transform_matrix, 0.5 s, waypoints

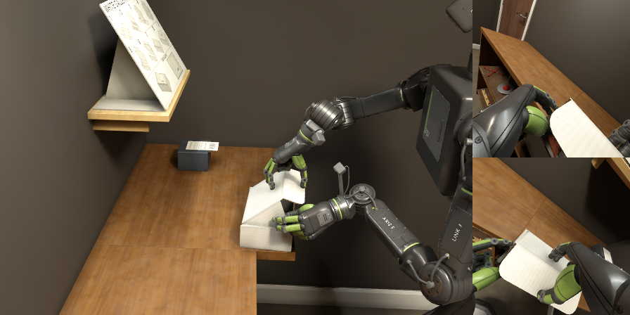R 443 -68 951, -10 0 -99, 99 -2 -10, 70, tips 15 5 125, 24 90 125, 6 90 125, -10 40 66, -22 39 59. L 456 35 894, 84 -34 -41, -38 -93 0, 12, tips 16 -34 124, 25 -61 126, 7 -60 125, -10 -43 57, -22 -42 51. Base. Camera 462 1174 1593, 9 -90 -42, -99 -11 3
right matrix: 0.021 0.995 -0.102 0.443 1.000 -0.021 0.001 -0.068 -0.001 -0.102 -0.995 0.951; gripper: 0.070; thumb: 0.015 0.005 0.125; index: 0.024 0.090 0.125; middle: 0.006 0.090 0.125; ring: -0.010 0.040 0.066; little: -0.022 0.039 0.059
left matrix: 0.382 -0.378 0.843 0.456 -0.159 -0.926 -0.343 0.035 0.910 -0.003 -0.414 0.894; gripper: 0.012; thumb: 0.016 -0.034 0.124; index: 0.025 -0.061 0.126; middle: 0.007 -0.060 0.125; ring: -0.010 -0.043 0.057; little: -0.022 -0.042 0.051
base: 0.000 0.000 0.000

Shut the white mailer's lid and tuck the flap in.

right matrix: 0.023 0.994 -0.107 0.441 1.000 -0.023 -0.004 -0.069 -0.006 -0.107 -0.994 0.948; thumb: 0.015 0.004 0.125; index: 0.024 0.089 0.125; ring: -0.011 0.040 0.066; little: -0.021 0.039 0.059
left matrix: 0.439 -0.405 0.802 0.420 -0.262 -0.912 -0.317 0.065 0.859 -0.071 -0.507 0.912; gripper: 0.034; thumb: 0.015 -0.023 0.124; index: 0.024 -0.071 0.125; middle: 0.007 -0.071 0.125; ring: -0.010 -0.041 0.064; little: -0.022 -0.040 0.058
